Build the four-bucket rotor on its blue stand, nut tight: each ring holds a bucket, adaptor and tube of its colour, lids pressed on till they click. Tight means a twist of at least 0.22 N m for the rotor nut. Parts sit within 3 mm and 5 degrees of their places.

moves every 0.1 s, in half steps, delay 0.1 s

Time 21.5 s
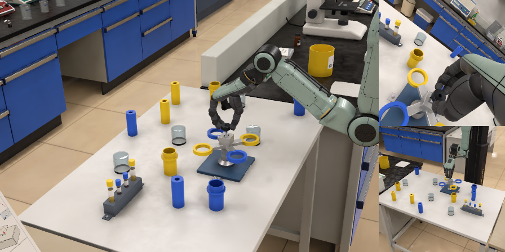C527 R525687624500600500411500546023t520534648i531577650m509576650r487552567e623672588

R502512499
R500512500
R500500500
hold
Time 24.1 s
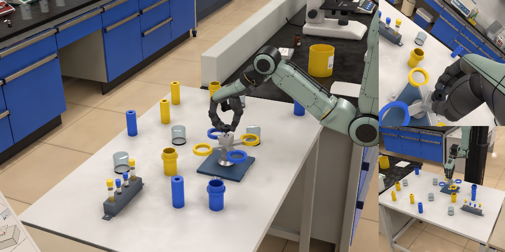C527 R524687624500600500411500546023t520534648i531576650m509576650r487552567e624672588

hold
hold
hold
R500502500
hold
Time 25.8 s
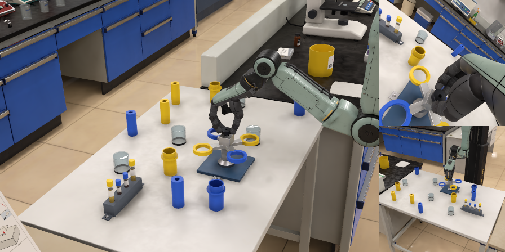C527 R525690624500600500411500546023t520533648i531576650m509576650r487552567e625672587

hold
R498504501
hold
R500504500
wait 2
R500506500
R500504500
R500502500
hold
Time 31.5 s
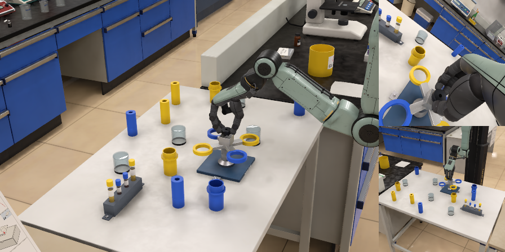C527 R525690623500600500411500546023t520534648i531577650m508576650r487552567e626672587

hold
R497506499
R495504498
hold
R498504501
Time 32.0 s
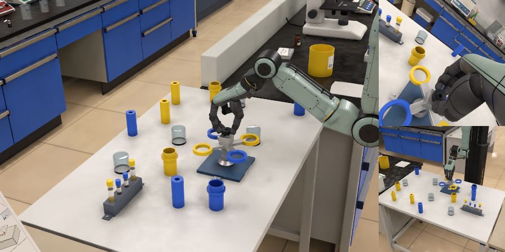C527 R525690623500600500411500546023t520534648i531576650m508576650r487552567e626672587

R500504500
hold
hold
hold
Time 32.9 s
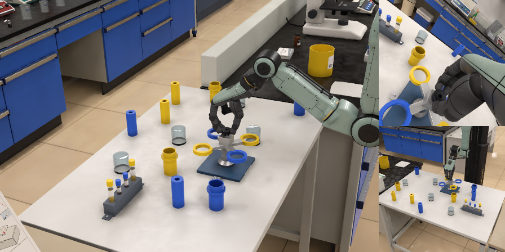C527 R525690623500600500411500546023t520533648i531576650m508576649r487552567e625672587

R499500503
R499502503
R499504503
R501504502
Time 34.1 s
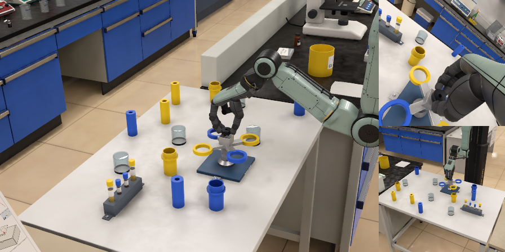C527 R525690624500600500411500546023t520533648i531576650m509576649r487552567e626672587

R502504504
R504502503
hold
R503504501
R502506499
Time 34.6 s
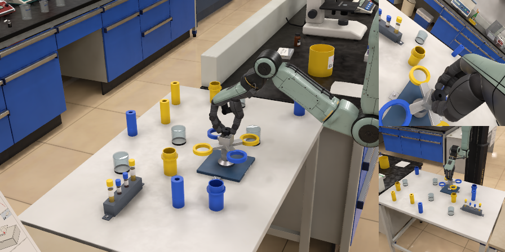C527 R525690624500600500411500546023t520533648i531576650m509576649r487552567e626672587

hold
R501506502
R504504503
R506502504
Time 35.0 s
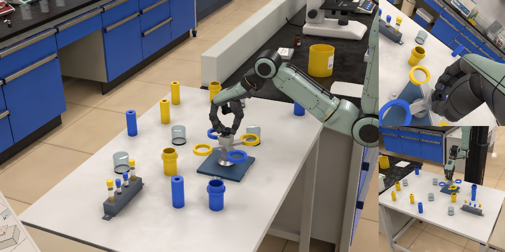C527 R525690624500600500411500546023t520533648i531576650m509576649r487552567e626672587

hold
R506500504
R505500502
R503502501
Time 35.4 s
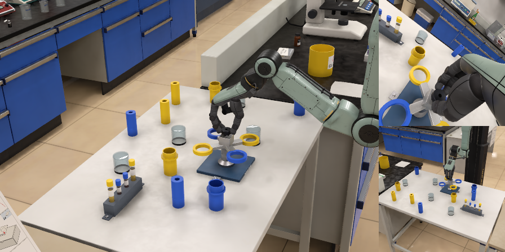C527 R525690624500600500411500546023t521534648i531577650m509576650r487552567e626672587

R502504499
R502506499
R503508501
hold
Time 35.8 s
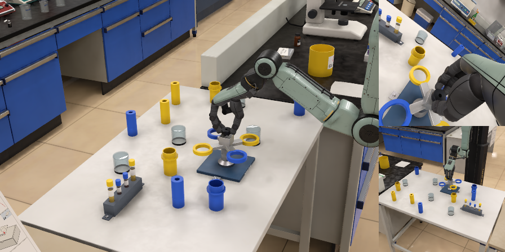C527 R525690624499600500411499546023t520534648i531577650m509576650r487552567e626672587

R506504499
hold
R507502501
R508500498
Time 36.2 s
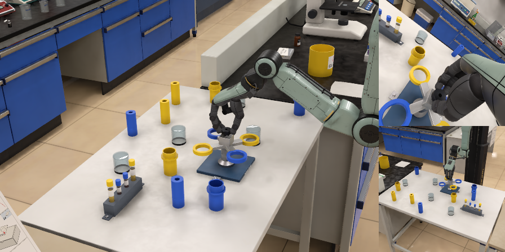C527 R525690623499600500411499546023t521534648i531577650m509576650r487552567e627672587

R503500496
R501504497t502533487i497481493
hold
R502506499
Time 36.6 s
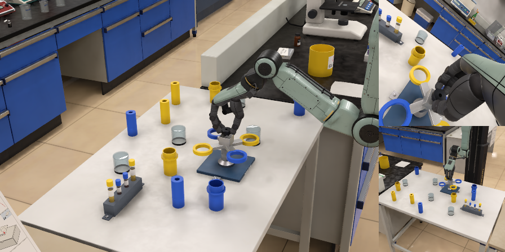C527 R525690623499600500411499546023t520535648i531577650m509577650r487552567e626672587

R502508499
R504508498
R505506496
R503502496
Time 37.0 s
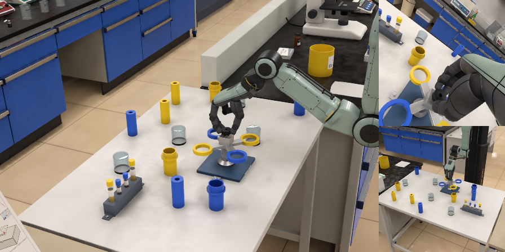C527 R525690623499600500411499546023t519535648i532577649m509577650r487552567e627672587

R502504499
R500506500
hold
hold
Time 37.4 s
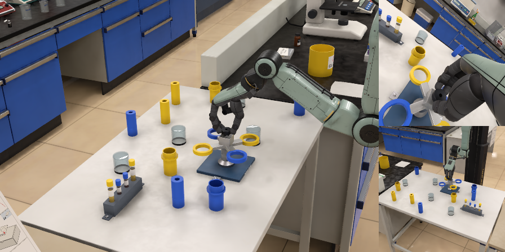C527 R525690623499600500411499546023t519535648i532577649m509577650r487552567e626672587

hold
R501504497
R499502494t505533487i496482494m499484494
hold
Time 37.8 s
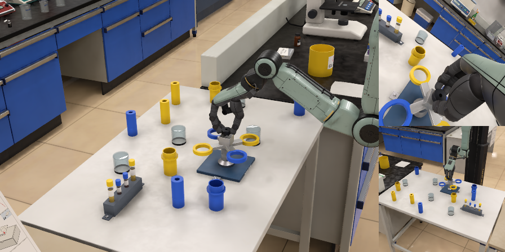C527 R525690623499600500411499546023t518535648i532577649m509577650r487552567e626672587

R498500496
R497500495
R498502496
R499502498
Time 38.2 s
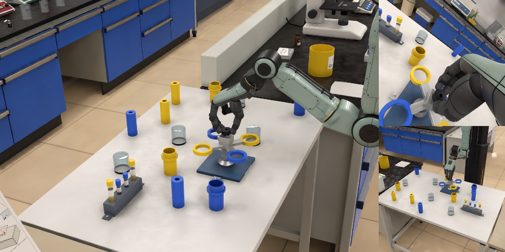C527 R525690623500600500411500547023t518535648i531577649m508577650r487552567e626672587

R500504500
Rt507533487
R499506498
R496504497
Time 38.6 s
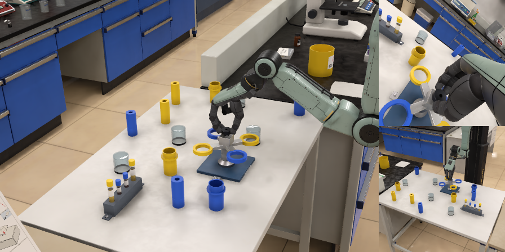C527 R525690623499600500411499546023t518534648i531577649m508577650r487552567e626672587

R495502498
R497502499
R500504500
hold
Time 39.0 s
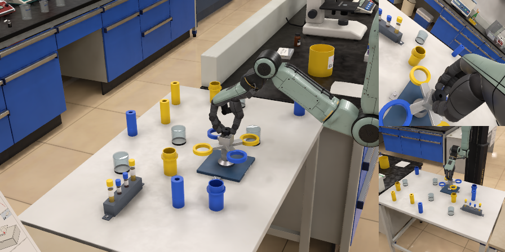C527 R525690623500600500411500546023t519534648i531576649m508576650r487552567e626672587

hold
R500506500
R497504499
R496502500
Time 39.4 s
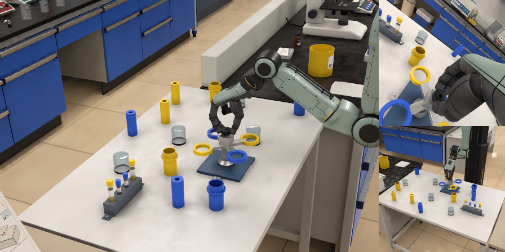C527 R525690623500600500411500546023t519534648i531576649m508576650r487552567e626672587

R493502499
R491500500
R496498502
R498500501
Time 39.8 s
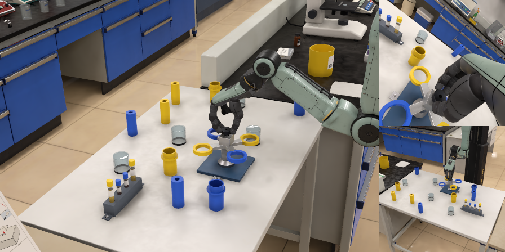C527 R525690623500600500411500546023t519533648i531575649m508575649r487552567e625672587

R498502501
R498504501
hold
R498504501
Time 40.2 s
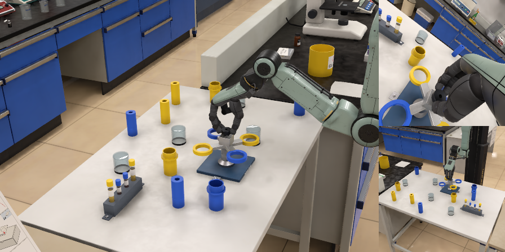C527 R525690623500600500411500546023t519533648i531575649m508575649r487552567e625672587

R496502502
R497500504
R499502503
hold
R498504501
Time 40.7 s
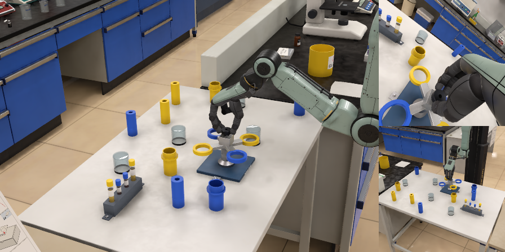C527 R525690624500600500411500546023t520533648i531575649m508575649r487552567e625672587

R498506501
hold
R497504504
R499502503
hold
R499504503
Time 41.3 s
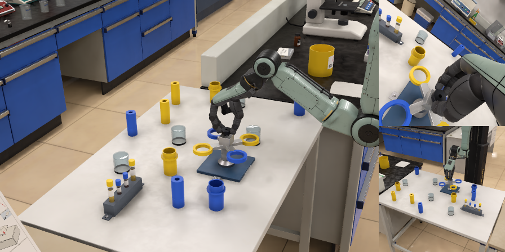C527 R525690624500600500411500546023t520533648i531575649m508575649r487552567e625672587

R501504502
hold
hold
R500502504
R499502507
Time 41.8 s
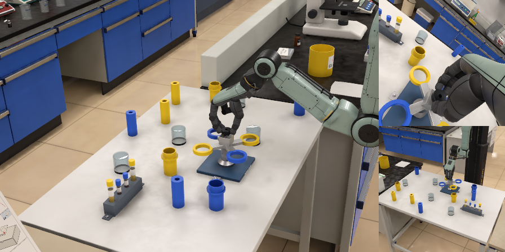C527 R525690624500600500411500546023t520533648i531576649m508575649r487552567e626672587

R498500510t504536487m499487495
R500498509
hold
hold
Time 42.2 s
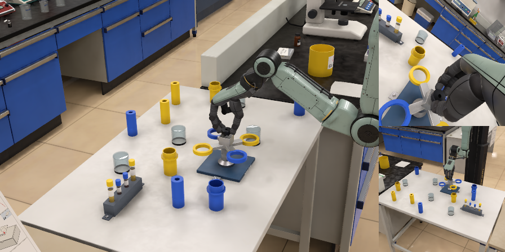C527 R525690624500600500411500546023t522533648i531576649m508574649r487552567e625672587

Rt501526492i498488496m500492497
R500496509t500508498i499496499m500498499
Rt500499500i500501500m500501500
R499498507
Rt499500500i500501500m500501500
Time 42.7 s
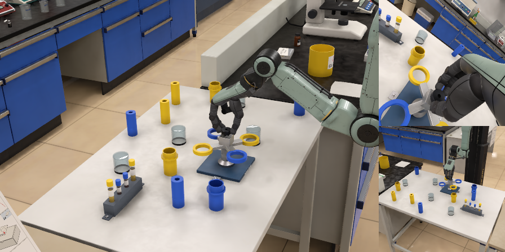C527 R525690624500600500411500546026t523530649i531577650m508574649r487552567e625672587

R496500502m500502500
R478500491500494500500t499499499i500503500m500504500
R456502483500486500500t498498499i500505500m500508500r500498504
R447502492500484500500t498501499r500499506
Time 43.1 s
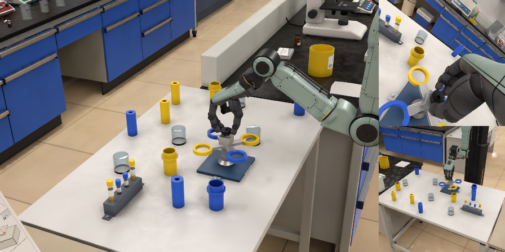C527 R523690624500600500411500545033t522526649i531579650m508577649r487552567e624672588

R451500508501484502500t498507499r500499506
R467500527501484502500t495512499i500501500r500499507
R485500543501484502500t492515498r500499506
R508500545501484502500t488510499r500498505
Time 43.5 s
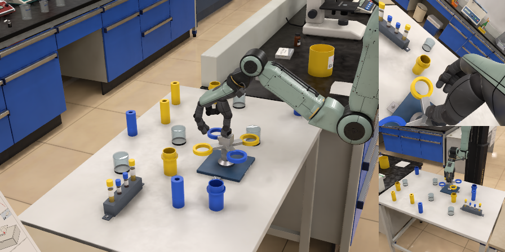C527 R513690624500600500405500532038t530526648i531583650m508583649r487550576e614671592

R530502539500482500500t485503499
R542502513500482500500t492498501
R539498490500484500500t499496501
R530500470500484500500t504495501
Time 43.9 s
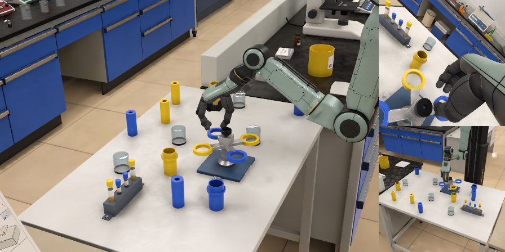C527 R519690630500600500402500520031t514533647i531583650m508583649r487548579e618671591

R517502461500484500500t505496501
R497502457500486500500t506497501
R480500459499486498500t508500501
R464500471499484498500t509505500
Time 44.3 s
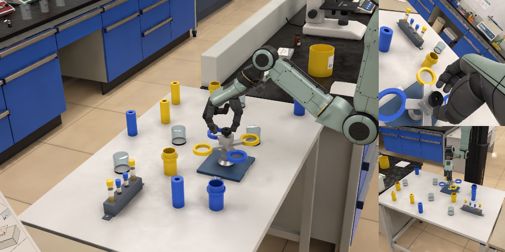C527 R522690623500600500400500509042t514522649i531583650m508583649r487548579e620671590

R452500488498484501500t508510499
R453500514499484503500t503513498
R467500534501484502500t497514498
R492500544500486500500t493509499
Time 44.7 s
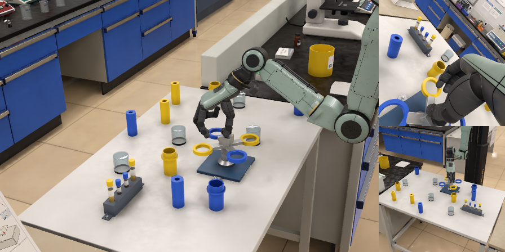C527 R514690620500600500400500498039t530526649i531583650m508583649r487548579e614671593

R514500542500484500500t491501500
R533502526500484500500t491495501
R544502508500484500500t493492501
R541502484500484500500t496490502
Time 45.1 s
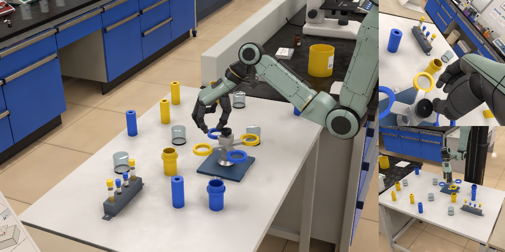C527 R516690628500600500401500486025t520539647i531583650m508583649r487548579e611670596

R533502466500484500500t499491502
R515500457499484498500t503493502
R493500454499486498500t506497501
R473500462499486498500t507501500
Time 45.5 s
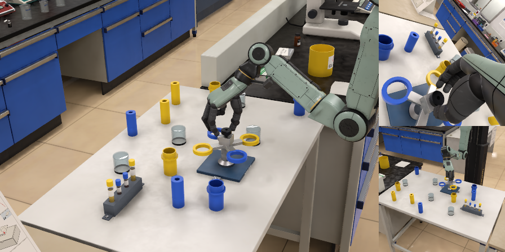C527 R523691622500600500403500474039t513525649i531583650m508583649r487548579e616671593

R460500477500484500500t507506499
R455500500498484501500t503512499
R458500518498484501500t498516498
R474500537501484502500t493516498
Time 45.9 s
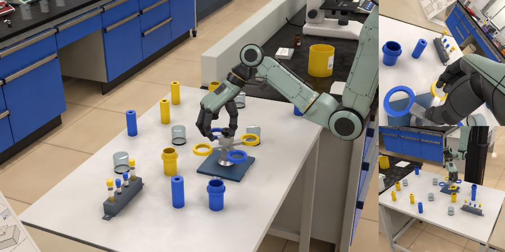C527 R516691617501600500408500462043t531522649i531583650m508584649r487548579e609670597

R492500548501484502500t489511499
R515500544500482500500t487499501
R537502531500482500500t486492502
R554502510500484500500t489487502
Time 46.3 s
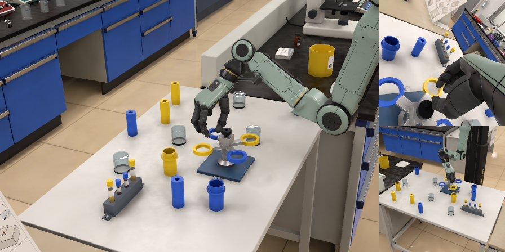C527 R515690624500600500412500452021t523543646i531583650m508584649r487548579e605668601

R556502491500486500500t494486502
R532500489500490500500t499491501
R510500497t504496501
Rt506500500
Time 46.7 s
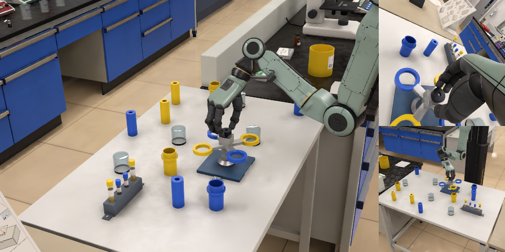C527 R525691624499600500417499444036t513528648i531583650m508584649r487548579e610670599

Rt506501500
hold
hold
R495500476
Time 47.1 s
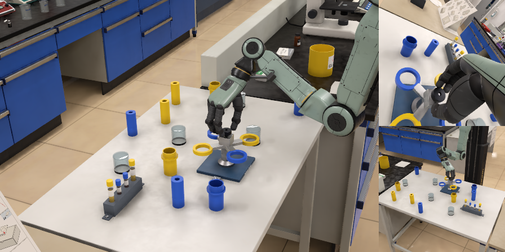C527 R525691624500600500418500443036t519528648i531584650m508584649r487548579e610669599

R488500452
R477498453500498500500
R466500467500496500500t500506500
R455500491t498510499
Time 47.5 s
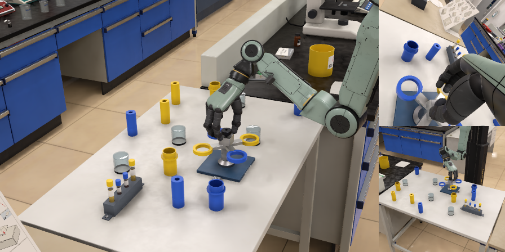C527 R522691616500600500418500443045t523520649i531583650m508584649r487548579e609670597

R452500515501498502500t495512499
R465500537501496502500t490510498
R484500550t487504499
R514502547498496501500t488496500
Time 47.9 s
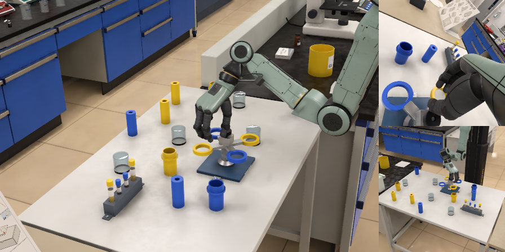C527 R514690619500600500419500441026t522538647i531583650m508584649r487548579e603668601

R536502533498496501500t493493501
R545500509t496492502
R542498486502498499500t500493501
R527502469502496499500t503495501
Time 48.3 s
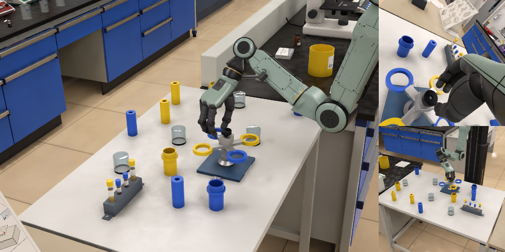C527 R520691625499600499420499440032t513532648i531583650m508584649r487548579e606668602

R509502460t506498501
R489500459499498498500t507502500
R468500467t507507500
R455500484500496500500t505512499
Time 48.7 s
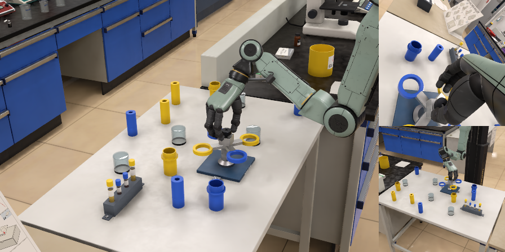C527 R523691617500600500421500438047t516518650i531583650m508584649r487548579e609670598

R451500508t499517498
R460500533499496503500t493518498
R477500549t486513498
R505500551501496502500t484501500
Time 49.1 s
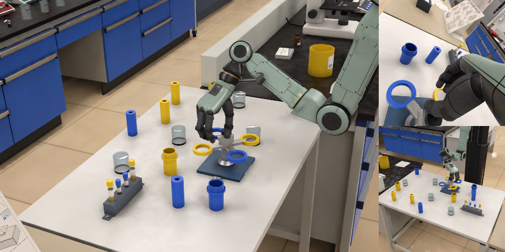C527 R516691616501600500422500437029t533535647i531583650m508584649r487548579e603668600

R530504539t488493501
R545502514500496500500t494490502
R546500489t498490502
R531500467t502492502
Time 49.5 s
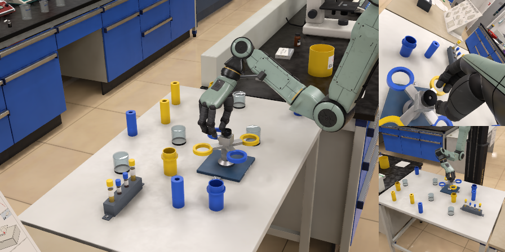C527 R520691625500600500424500435029t513536647i531583650m508584649r487548579e604668603

R512502456500498500500t506495501
R491500458500496500500t509500501
R472500465t509506500
R456500483500498500500t506512499
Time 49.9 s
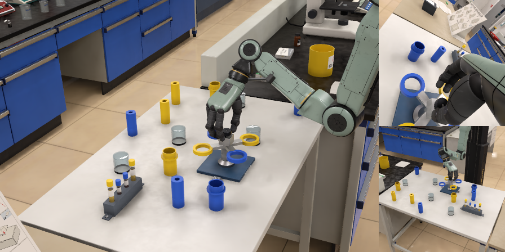C527 R523691616500600500425500434048t518516650i531583650m508584649r487548579e608669598

R449502505500496500500t500516498
R458500527t493518498
R474498546499496503500t490513498
R497498553t484505500
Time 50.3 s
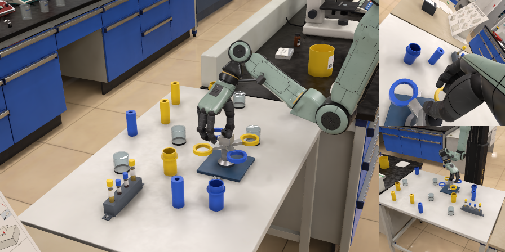C527 R516691617501600500426500433027t534537647i531583650m508584649r487548579e602667602

R525502543500496500500t485494501
R544502521500496500500t487486503
R549502496500496500500t493482504
R536502469502496499500t500484503
